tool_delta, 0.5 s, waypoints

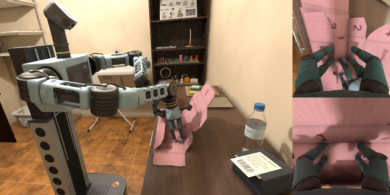R 123 449 696, 20 98 -3, -14 0 -99, 75, tips 19 -46 131, 19 46 131, -19 45 131, -19 -46 131. L 86 399 813, 56 82 -8, 81 -57 -12, 42, tips 19 30 131, 19 -28 131, -19 -30 131, -19 30 131. Base. Camera 1270, -2 36 93, 100 7 0

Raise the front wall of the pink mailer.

R498500509500500500501t500500500i500500500m500500501r500497501 L499462467500500500502t500500500i500499500m500499500r500500500 B500500500
